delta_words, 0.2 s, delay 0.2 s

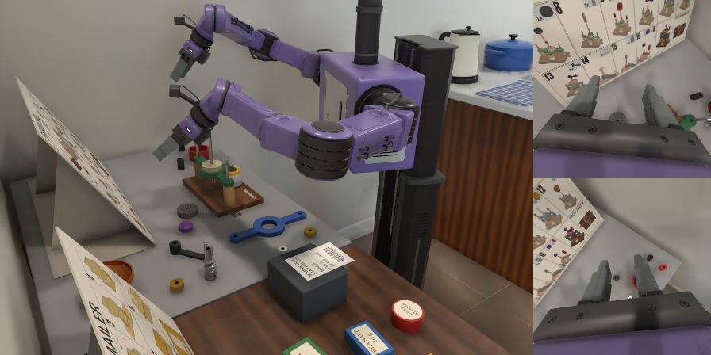R -278 317 1380, -60 79 14, 23 0 97, 37. L -258 417 1028, -76 64 15, 19 0 98, 66. Base. Camera 613, -1 44 90, 100 2 0

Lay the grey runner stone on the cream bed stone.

R right 0 L right 27 down 107 away 7 cw 14 B500500500
